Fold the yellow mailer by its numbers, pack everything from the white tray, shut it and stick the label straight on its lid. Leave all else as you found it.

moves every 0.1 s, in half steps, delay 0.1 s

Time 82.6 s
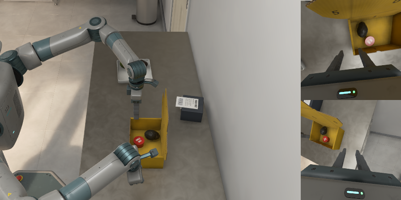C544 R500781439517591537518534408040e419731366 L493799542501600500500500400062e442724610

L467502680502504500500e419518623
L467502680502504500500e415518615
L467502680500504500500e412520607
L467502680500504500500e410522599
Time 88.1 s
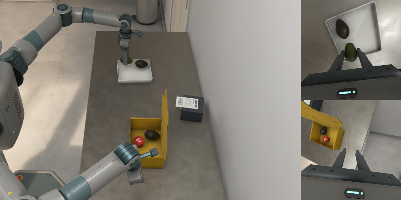C544 R500781440517591537518534408040e419731366 L475807655501600500493500400052e390738663

L525452339502516496500e552468471
L526478325502518496500
L526486321500518494500
L525490317500520494500
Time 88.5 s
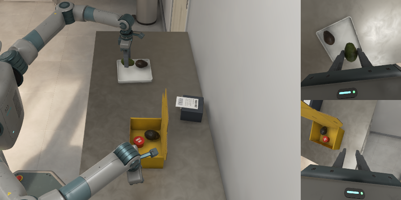C544 R500781440517591537518534408040e419731366 L479799630503600502484502401052e399733658

L527490317500520494500e588478441
L527490317500520496500e594472429
L527492317500518496500e597472422
L527492317500518494500e597474414
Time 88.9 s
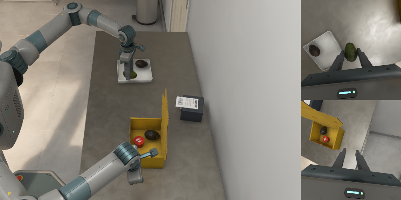C544 R500781440517591537518534408040e419731366 L484797601506600502474504404052e413729648

L527490317500520494500e598474404
L527490317498520494500e596478395
L527490319498520494500e595482387
L527490319498518494500e591486379
